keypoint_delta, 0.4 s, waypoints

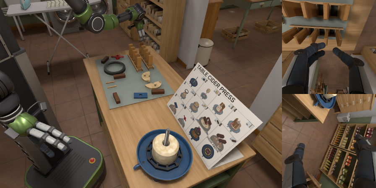R -248 485 295, 72 64 -28, 60 -77 -23, 126, tips 0 -75 146, 12 74 147, -12 74 147. L 11 605 1289, 21 98 6, -29 1 96, 19, tips 0 18 145, 12 -18 147, -12 -18 147. Base. Camera 773, 0 67 74, 100 -1 0

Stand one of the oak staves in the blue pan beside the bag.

R500500500499500500499500500t500500500i500500500m500500500 L497528537496500505502499497t500500500i500500500m500500500 B500500500
